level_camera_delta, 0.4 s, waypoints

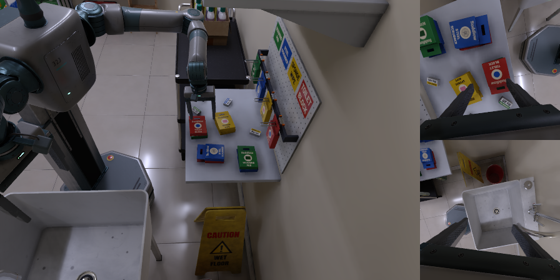R -349 568 286, 0 100 0, -29 0 -96, 128. L 23 881 847, 13 99 2, -99 13 3, 94. Base. Camera 974, 5 78 62, 100 -7 0

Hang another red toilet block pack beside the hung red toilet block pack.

R500500500500500500500 L479504479497485514500 B500500500
